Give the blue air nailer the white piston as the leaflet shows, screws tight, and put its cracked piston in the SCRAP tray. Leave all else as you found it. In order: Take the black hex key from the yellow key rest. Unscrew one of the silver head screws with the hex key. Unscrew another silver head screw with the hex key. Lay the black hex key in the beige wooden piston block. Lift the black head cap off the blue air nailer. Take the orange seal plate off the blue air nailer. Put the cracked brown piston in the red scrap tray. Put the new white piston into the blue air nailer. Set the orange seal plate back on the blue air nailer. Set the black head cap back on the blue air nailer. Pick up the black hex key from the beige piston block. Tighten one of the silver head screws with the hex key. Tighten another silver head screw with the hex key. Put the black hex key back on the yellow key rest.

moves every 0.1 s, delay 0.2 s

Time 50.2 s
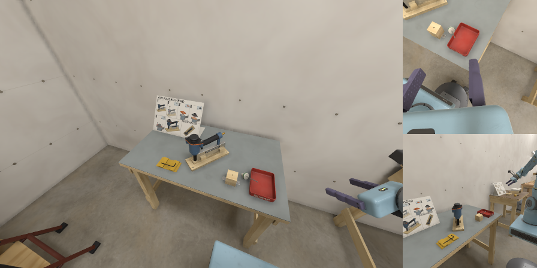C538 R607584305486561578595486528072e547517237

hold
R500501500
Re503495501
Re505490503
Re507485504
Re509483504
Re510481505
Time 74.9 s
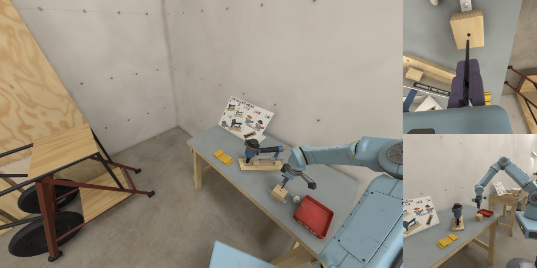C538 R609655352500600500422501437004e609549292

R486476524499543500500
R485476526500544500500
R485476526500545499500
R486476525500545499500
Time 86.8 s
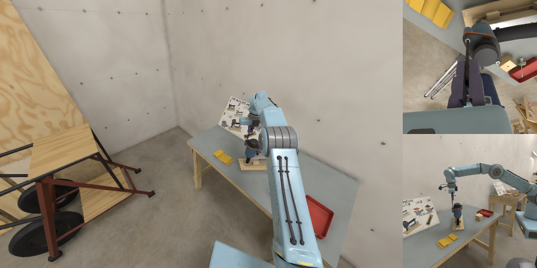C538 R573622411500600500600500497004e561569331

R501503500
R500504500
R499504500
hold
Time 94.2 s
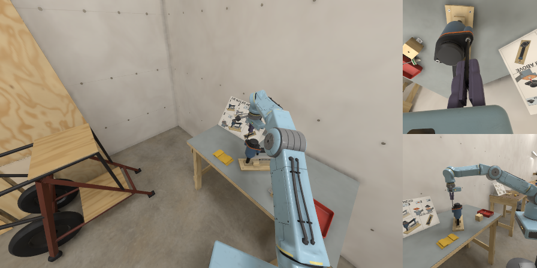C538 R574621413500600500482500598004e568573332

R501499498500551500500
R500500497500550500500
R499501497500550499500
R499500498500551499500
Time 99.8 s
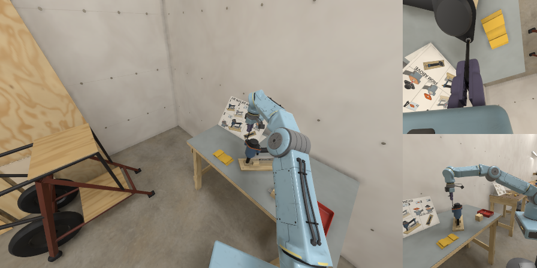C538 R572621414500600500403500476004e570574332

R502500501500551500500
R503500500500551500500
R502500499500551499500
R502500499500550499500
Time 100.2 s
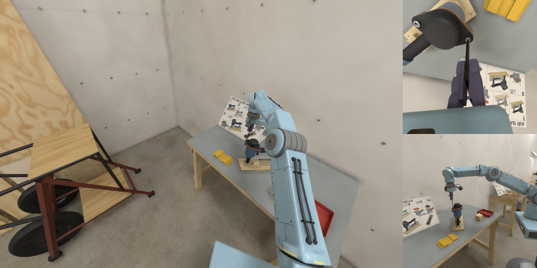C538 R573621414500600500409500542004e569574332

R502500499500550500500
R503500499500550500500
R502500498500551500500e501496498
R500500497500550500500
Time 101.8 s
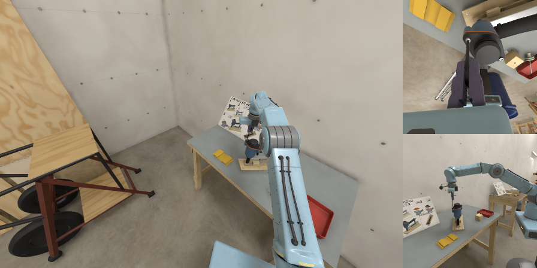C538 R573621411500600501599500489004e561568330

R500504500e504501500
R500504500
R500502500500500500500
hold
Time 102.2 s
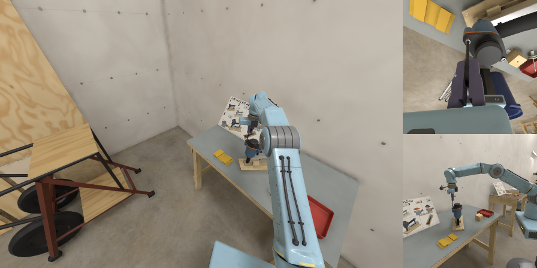C538 R573622411500600500599500487004e562568330

hold
R501501501500479500500
R502501501500457500500
R502501502500448500500
R502501502499448500500
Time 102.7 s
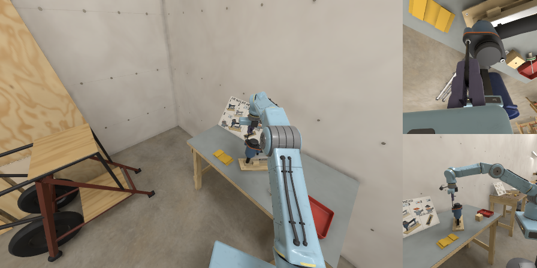C538 R573622411500600501600500498004e562568330

R501501503499449500500
R501501503500449501500
R501501503500449501500
R500501503500448500500
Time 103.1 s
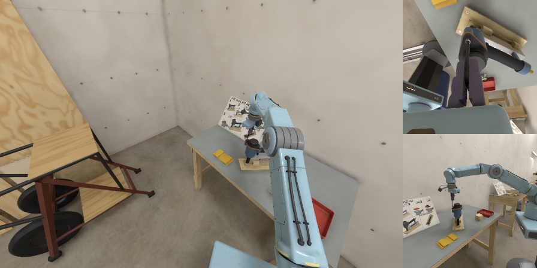C538 R574622412500600500573500569004e565570331

R499501503500449500500
R499501502500449500500
R499501502500449500500
R498501502500449500500
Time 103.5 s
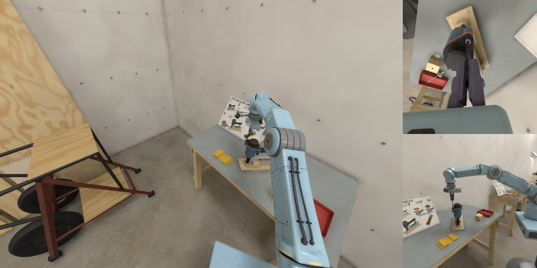C538 R574622413500600500494500600004e568572332

R498501502500449500500
R498501501500449500500
R498501501500449500500
R497501500500449500500
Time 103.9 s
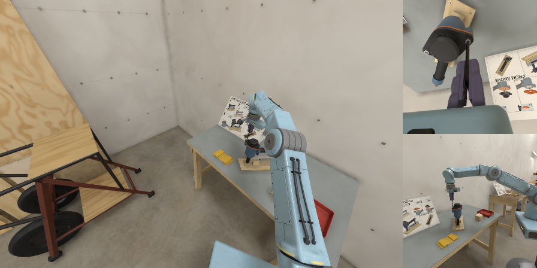C538 R573622414500600500433500574004e568573332

R497501500500449501500
R498501499500449501500e507500499
R498501499500449500500
R498501498500448500500
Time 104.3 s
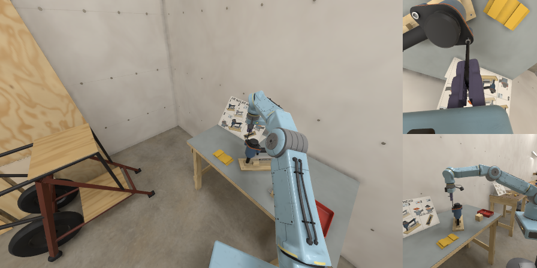C538 R572622414500600500400500498004e570574332

R499501498500449501500
R499501498500449501500
R500501498500448501500
R500501498500449500500
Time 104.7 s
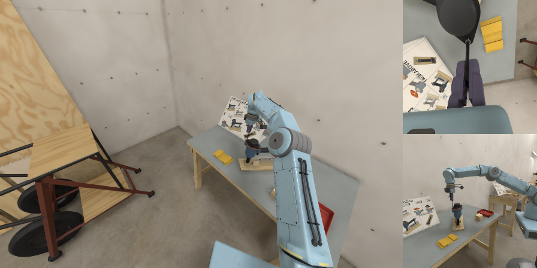C538 R572622413500600500423500436004e572573331

R500501498500449501500
R501501498500449501500
R501501498500449501500e509500498
R501499499500459501500
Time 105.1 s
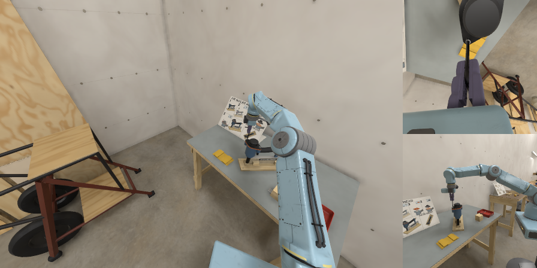C538 R571622412500600500491500400004e574572330

R501497500
R500495501500507500500
R499495501500531499500
R498498502500546499500
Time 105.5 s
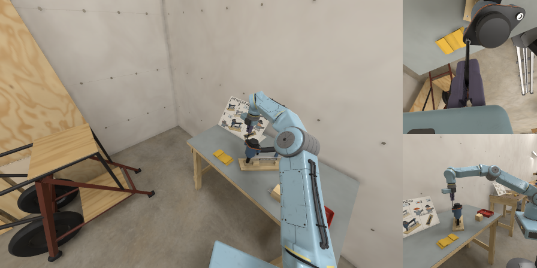C538 R572621411500600500543500410004e575572330

R498500503501552500500
R500500502501552500500
R501500502500552499500
R500500502499552499500e496505504
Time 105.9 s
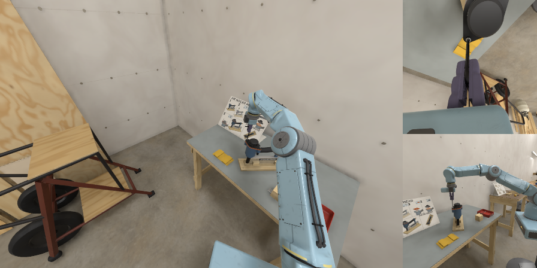C538 R571621412500600500486500401004e573572330

R500500503500553500500
R502500502500553500500
R502500502500553499500
R501501502500552499500
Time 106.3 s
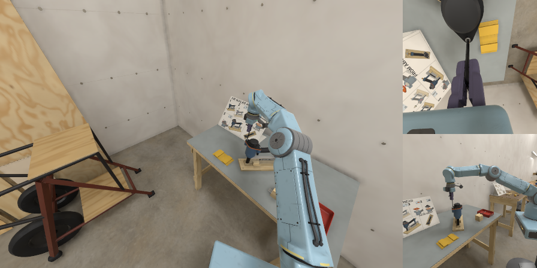C538 R572621413500600501414500449004e571573332

R502500501500552500500
R503500500500551500500
R502500500500551500500
R502500499500551499500
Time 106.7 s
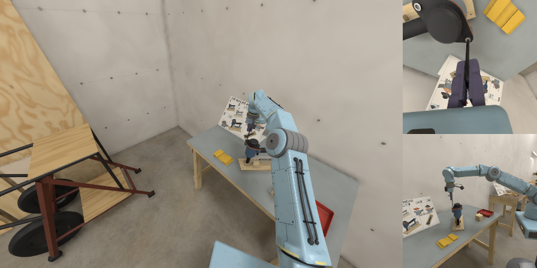C538 R572621414500600500401500515004e570574332

R502500499500550499500
R502500499500550500500
R502500499500551500500e501499498
R502500498500551500500
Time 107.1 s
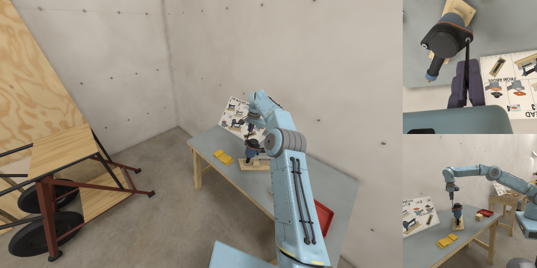C538 R573621414501600500446500584004e568573332

R502500497500550500500
R501500497500550500500
R500499498500551500500
R499499498500550500500
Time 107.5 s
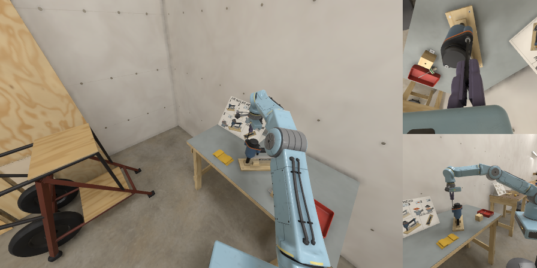C538 R574621413500600500510500600004e568572332

R499500498500550499500
R500500498500550499500
R499500498500551500500
R498500498501550500500
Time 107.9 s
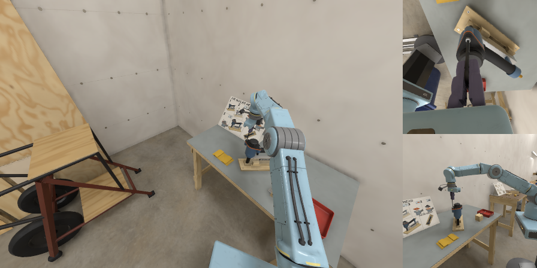C538 R574621412500600500576500566004e565570331

R498500499501543499500
R499500499500527499500e499498499
R500501499500514500500
R500502500
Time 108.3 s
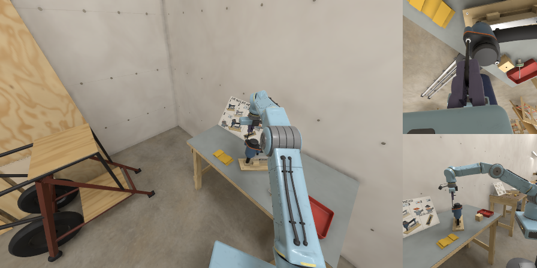C538 R573621411500600501600500500004e562568330

R499503500500501500500
R500504500
R500503500
R500502500
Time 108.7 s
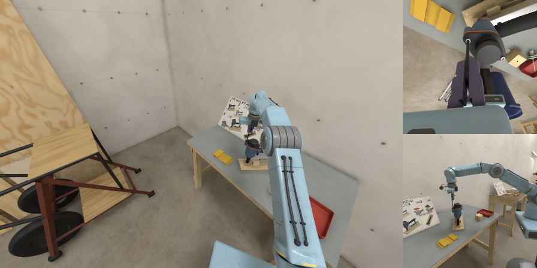C538 R573622411500600500599500487004e562568330

hold
hold
R501501501500479500500
R502500501500457500500
R502500502500449501500
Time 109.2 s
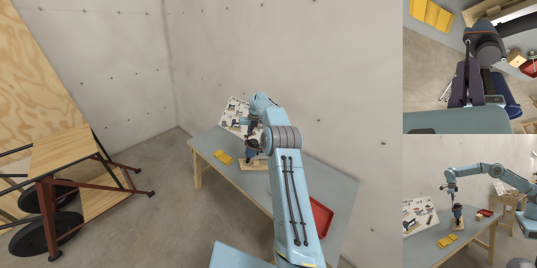C538 R573622411500600500599500487004e562568330

R502500502499450501500
R501500503500449500500
R501500503500448500500
R500500503500449500500
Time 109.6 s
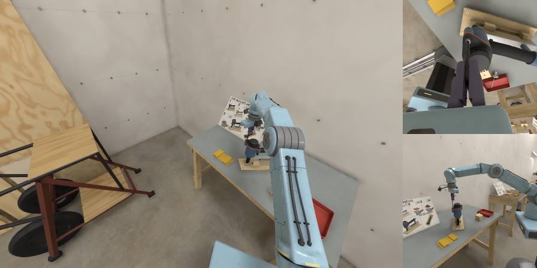C538 R574622412500600500585500553004e565570331

R500501503500449500500
R500501502500449501500
R499501502500449501500
R498501502500449500500
